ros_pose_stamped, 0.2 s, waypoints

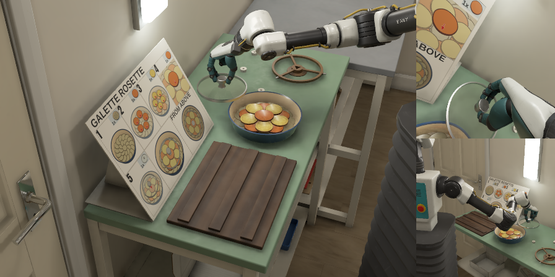R 428 -597 99, 0 0 -100, 71 -70 0, 23, tips 15 27 124, 25 66 125, 7 64 124, -10 42 56, -22 42 51. Base. Camera 832 802 1033, -19 -76 -63, -97 25 0
pose: {position: {x: 0.4283, y: -0.5972, z: 0.0993}, orientation: {x: 0.923, y: 0.385, z: 0.000, w: 0.000}}
gripper: {position: 0.0232}
thumb: {thumb_x: 0.0147, thumb_y: 0.0272, thumb_z: 0.1238}
index: {index_x: 0.0246, index_y: 0.0663, index_z: 0.1252}
middle: {middle_x: 0.0067, middle_y: 0.0644, middle_z: 0.1243}
ring: {ring_x: -0.0096, ring_y: 0.0421, ring_z: 0.0561}
little: {little_x: -0.0220, little_y: 0.0420, little_z: 0.0509}
base: {forward: 0.0000, left: 0.0000, turn_left: 0.000}

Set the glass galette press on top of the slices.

pose: {position: {x: 0.3893, y: -0.5231, z: 0.1009}, orientation: {x: 0.957, y: 0.290, z: 0.000, w: -0.001}}
gripper: {position: 0.0088}
thumb: {thumb_x: 0.0175, thumb_y: 0.0522, thumb_z: 0.1155}
index: {index_x: 0.0222, index_y: 0.0523, index_z: 0.1209}
middle: {middle_x: 0.0057, middle_y: 0.0543, middle_z: 0.1204}
ring: {ring_x: -0.0097, ring_y: 0.0423, ring_z: 0.0560}
little: {little_x: -0.0216, little_y: 0.0416, little_z: 0.0512}
base: {forward: 0.0000, left: -0.0001, turn_left: 0.000}
